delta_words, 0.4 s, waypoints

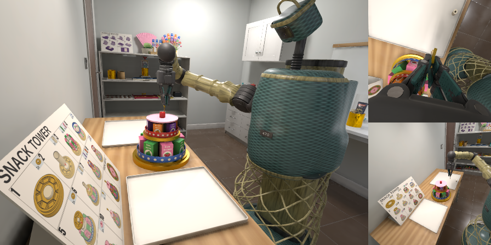R -85 184 975, -1 100 1, 95 0 32, 6. Camera 400, 1 29 96, 100 -5 0

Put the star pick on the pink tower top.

R right 1 up 68 near 128 tipaway 0 open 1
